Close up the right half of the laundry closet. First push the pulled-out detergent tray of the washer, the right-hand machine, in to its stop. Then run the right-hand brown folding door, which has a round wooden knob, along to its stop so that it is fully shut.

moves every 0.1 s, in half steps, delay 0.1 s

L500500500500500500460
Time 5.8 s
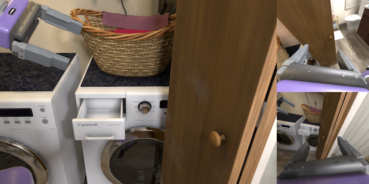C529 R540532280500527596593465510094e522448197 L470533361591541511492542410094e426442324

L499498513498494504460
L495498532492484510460
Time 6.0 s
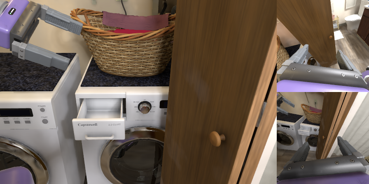C529 R540532280500527596593465510094e522448197 L470533362590541511492542410094e426442324

L493498548489476517500
L492500556486474519460
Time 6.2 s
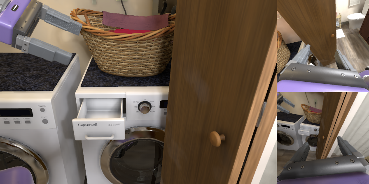C529 R540532280500527596593465510094e522448197 L469533366587546516497539408076e427441322

L491504559486472519460
L492508563486470519460
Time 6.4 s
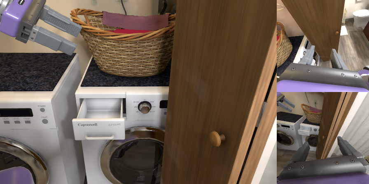C529 R540532280500527596593465510094e522448197 L468533372582553522503534406054e428440320

L490512564485470517460
L490518562483472518460
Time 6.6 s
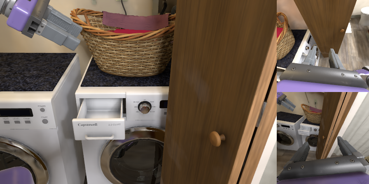C529 R540532280500527596593465510094e522448197 L467534379576559528512529405036e429439318

L491528559483472518471
L492536556484470516500
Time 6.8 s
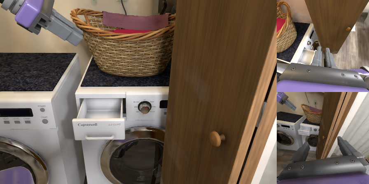C529 R540532280500527596593465510094e522448197 L466536385568566531520524405007e429439319

L492544553483470514500
L492550549481470515500
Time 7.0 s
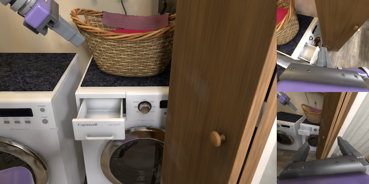C529 R540532280500527596593465510094e522448197 L465541391561572534529520406000e429441322

L494558542483470514500
L496564537482470512500
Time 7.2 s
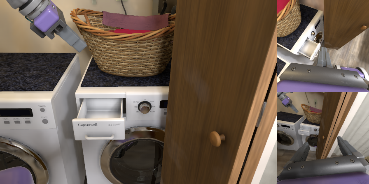C529 R540532280500527596593465510094e522448197 L465546396553577535538515409000e429443327

L497570528481470511500
L498574526482470509500
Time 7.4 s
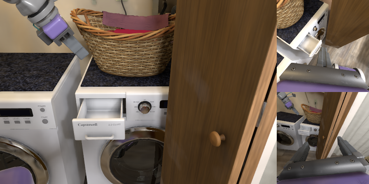C529 R540532280500527596593465510094e522448197 L464553400546582535547510412000e429446332

L499580520484468508500
L498584516484468508500
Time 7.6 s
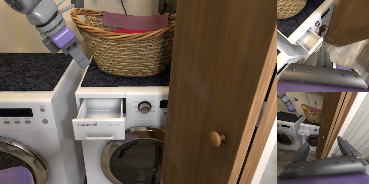C529 R540532280500527596593465510094e522448197 L464562403540585534557506418000e430450338

L499586510483468507500
L501590509484466506500
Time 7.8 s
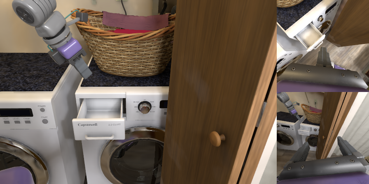C529 R540532280500527596593465510094e522448197 L464571404533588533566503425000e432455344

L502594506489464505500
L501598504491464504500e450586555
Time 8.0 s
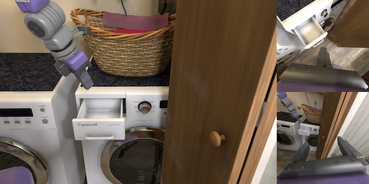C529 R540532280500527596593465510094e522448197 L464581405528591532575501434000e434461350

L498598504491464501500e445598551
L505600504496464501500e452608547
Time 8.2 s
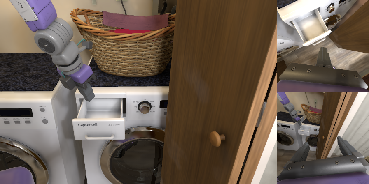C529 R540532280500527596593465510094e521449197 L464592405522592532583499444000e429470357

L503602505498464501500e457616540
L504604507501464502500
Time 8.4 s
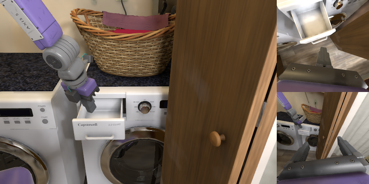C529 R540532280500527596593465510094e521449197 L465603405518593533590499456000e424482362

L502604511507464503500
L504602517509466503500
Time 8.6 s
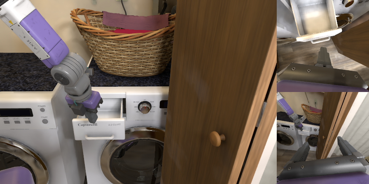C529 R540532280500527596593465510094e522448197 L465614406512593535595499469000e421494366

L502584525511472505500
L499556532509478503500
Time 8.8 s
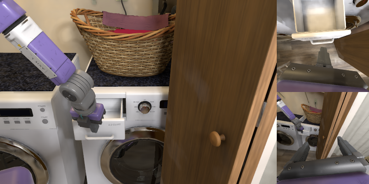C529 R540532280500527596593465510094e522448197 L465622408508592539598501478000e421507368

L498528526507486503500
L499510513
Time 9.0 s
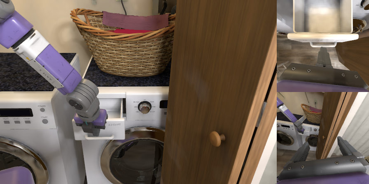C529 R540532280500527596593465510094e522448197 L465630412502590543599503488000e423515368

hold
hold
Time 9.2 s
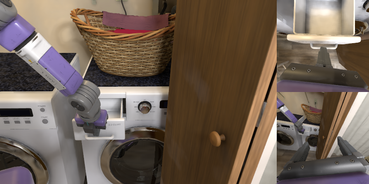C529 R540532280500527596593465510094e522448197 L465630413501590543599504489000e424517369

L499500517503502501500
L500500536506500498500
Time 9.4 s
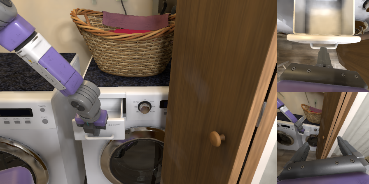C529 R540532280500527596593465510094e522448197 L465630413501590544599504489000e424517369

L498502552509500499500
L497502564509500499500
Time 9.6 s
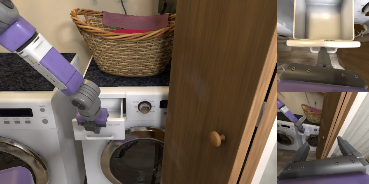C529 R540532280500527596593465510094e522448197 L465630418502589546599504489000e424518369

L496502577511502498500
L496502584513502498500
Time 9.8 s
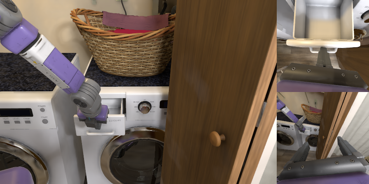C529 R540532280500527596593465510094e522448197 L465630425502587549599504489000e426520369

L495500587514500500500
L495500587513500498500
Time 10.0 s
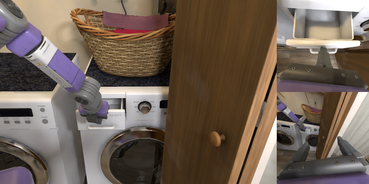C529 R540532280500527596593465510094e522448197 L464631434503585553599504488000e428523369

L496500584513500498500
L496502577512500499500
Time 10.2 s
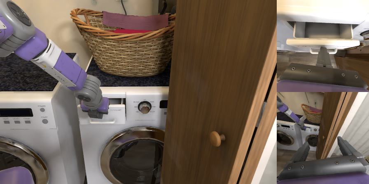C529 R540532280500527596593465510094e522448197 L464631441503583556599504489000e431526369

L498502559509500499500
L498500540507500500500
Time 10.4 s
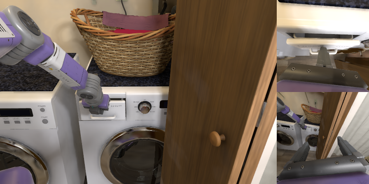C529 R540532280500527596593465510094e522448197 L463631451504580560599504489000e436531369

L499500527
L498500523504500499500
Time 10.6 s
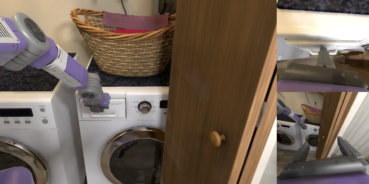C529 R540532280500527596593465510094e522448197 L463631454504579561599504489000e438534368

L500500514
hold
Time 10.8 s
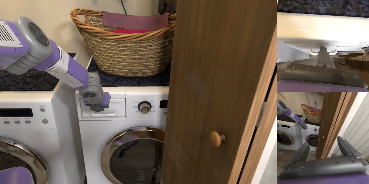C529 R540532280500527596593465510094e522448197 L463631456504578562599504489000e440536367

hold
L518490491497506499500
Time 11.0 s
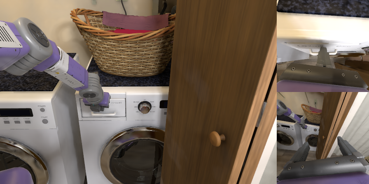C529 R540532280500527596593465510094e522448197 L463631456504578562599504489000e440536367

L538478470493514500540
L559468444488520501540
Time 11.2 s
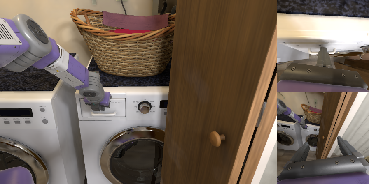C529 R540532280500527596593465510094e522449197 L466630455506579561599503486000e439534368

L569462423486524500540
L572458414486528500540e484428508
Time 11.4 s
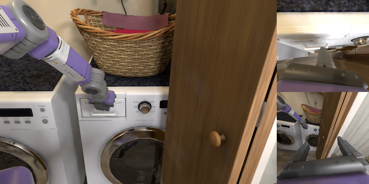C529 R540532280500527596593465510094e522449197 L472626448511582557597503478004e438528369

L570460410486528500540
L567460410488528501540
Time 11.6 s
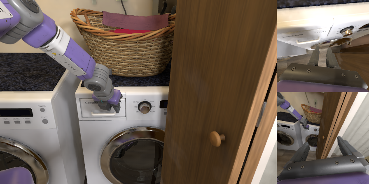C529 R540532280500527596593465510094e522449197 L478623441515584553595502470026e437520370

L566460408488528501534
L565460406491528501500
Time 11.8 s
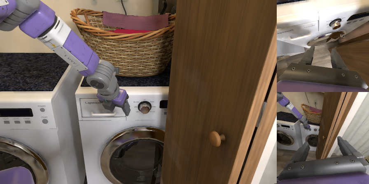C529 R540532280500527596593465510094e521449197 L487617429521586546591500458062e436513370

L564460405491530501500
L564460405493530500500
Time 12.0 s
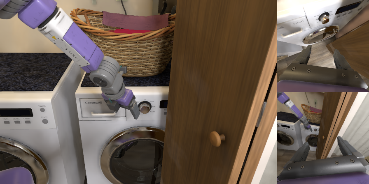C529 R540532280500527596593465510094e521449197 L492614422524587542587500452074e437507370

L562460406496528501500
L562460406497528499500
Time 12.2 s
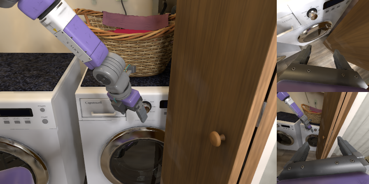C529 R540532280500527596593465510094e521449197 L501609410529588536580498440074e438501369

L561458407497528499500
L561458407498528497500e513474494
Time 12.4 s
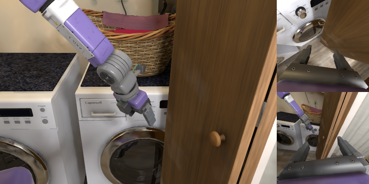C529 R540532280500527596593465510094e521449197 L507604399533589533573498432074e439497369

L561460407499530496500
L559460408501530494500
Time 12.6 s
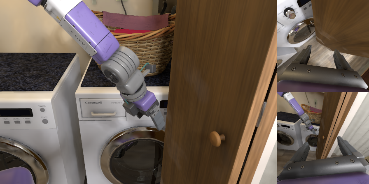C529 R540532280500527596593465510094e521449197 L514600389537588529566497425074e441494368

L561456407503528493500
L561456407503528493500
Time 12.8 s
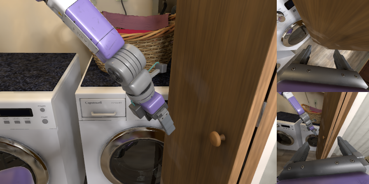C529 R540532280500527596593465510094e522449197 L520595380542587525557496418074e442492367

L561456407504528492500
L558456411503528491500
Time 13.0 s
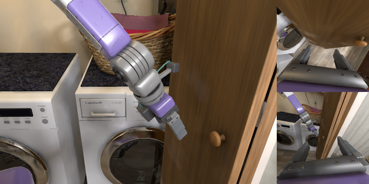C529 R540532280500527596593465510094e522449197 L527590370546586522548496412074e445489367

L557458416502526489500
L547464433503522491500e518500498
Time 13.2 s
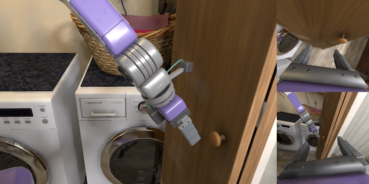C529 R540532280500527596593465510094e522449197 L533586360552584518539496408074e448488366

L536474452502516492500
L518486476
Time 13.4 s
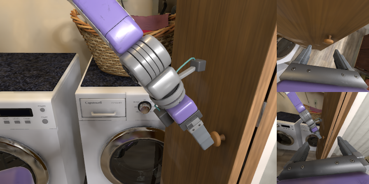C529 R540532280500527596593465510094e522449197 L537583355555582516533496406074e450487365

hold
hold
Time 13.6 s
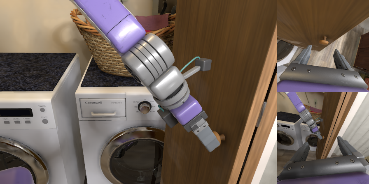C529 R540532280500527596593465510094e522449197 L539581351557581514530495405074e451488365

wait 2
L512510504500500500482
L526520507
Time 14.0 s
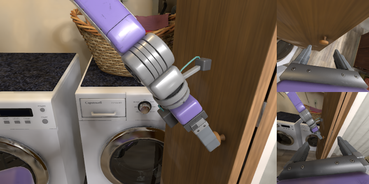C529 R540532280500527596593465510094e521449197 L539581351557581514530495405074e451488365

L534526508
L534526508
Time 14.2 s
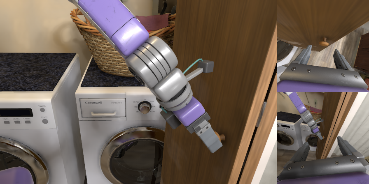C529 R540532280500527596593465510094e521449197 L542583352557581514530495405074e453490366

L532522508
L526518507
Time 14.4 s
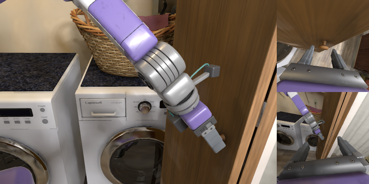C529 R540532280500527596593465510094e521448197 L545585353557581514530495405058e456493366

L514510503
L506504501
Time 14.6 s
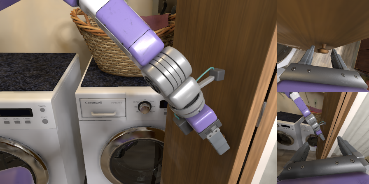C529 R540532280500527596593465510094e521448197 L548588354557581514530495405056e459495366

hold
L500500500502500499460
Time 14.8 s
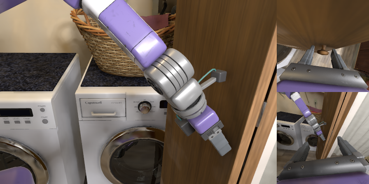C529 R540532280500527596593465510094e521448197 L549588354557581514530495405056e460496366

L500500500500500500460
L499500498500500500460
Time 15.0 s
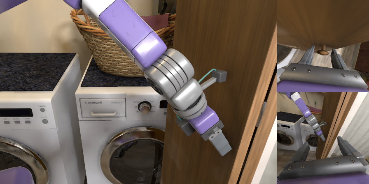C529 R540532280500527596593465510094e521448197 L549588354557581514530495405056e459496366

hold
L500500500500500500460
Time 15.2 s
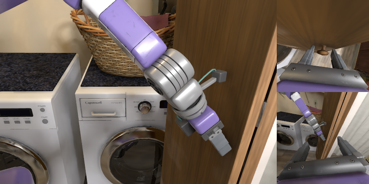C529 R540532280500527596593465510094e522449197 L549588354557581514530495405050e460496366

L500500500500500500462
hold
